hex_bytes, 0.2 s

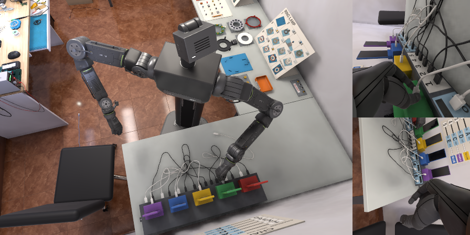R -365 1136 374, -29 90 -32, 74 0 -67, 15, tips 13 20 105, 13 59 105, 6 37 62, -8 34 55, -18 33 50. L 254 1214 110, 20 74 -65, 95 1 30, 3, tips 14 -28 104, 13 -48 106, 5 -38 53, -8 -36 47, -18 -35 43. Base. Camera 2103, -1 93 38, 100 1 0

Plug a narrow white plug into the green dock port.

800800800800800800CF18008008008008008008008008008008008008008008007FC8237F8800800800FFF81675C79B8268A279580180080F800800800800800800800800800
